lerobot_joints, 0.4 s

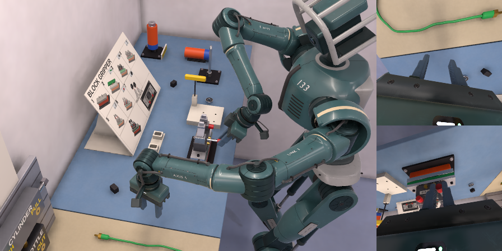R joints 113 -5 -109 116 -101 82 -46, 349 45 133, 49 -11 -86, 22 98 0, 14. L joints 94 38 -106 64 99 -80 81, 581 299 90, -1 0 -100, 83 -56 -1, 46. Torso joints 409. Base. Camera 498 1096 1161, -2 -74 -67, -100 2 2
{"right_j1.pos": 113.4, "right_j2.pos": -4.8, "right_j3.pos": -109.2, "right_j4.pos": 116.1, "right_j5.pos": -100.7, "right_j6.pos": 81.7, "right_j7.pos": -46.2, "right_grip.pos": 13, "left_j1.pos": 94.4, "left_j2.pos": 38.2, "left_j3.pos": -105.8, "left_j4.pos": 64.3, "left_j5.pos": 99.0, "left_j6.pos": -80.2, "left_j7.pos": 80.9, "left_grip.pos": 42, "t1.pos": 409.3, "forward.pos": 0.0, "left.pos": 0.0, "turn_left.pos": 0.0}

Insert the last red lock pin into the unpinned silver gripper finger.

{"right_j1.pos": 113.2, "right_j2.pos": -3.8, "right_j3.pos": -109.7, "right_j4.pos": 115.2, "right_j5.pos": -101.1, "right_j6.pos": 81.1, "right_j7.pos": -47.9, "right_grip.pos": 0, "left_j1.pos": 94.3, "left_j2.pos": 38.1, "left_j3.pos": -105.8, "left_j4.pos": 64.1, "left_j5.pos": 99.0, "left_j6.pos": -80.2, "left_j7.pos": 80.8, "left_grip.pos": 42, "t1.pos": 409.2, "forward.pos": -0.2, "left.pos": 0.1, "turn_left.pos": 0.0}
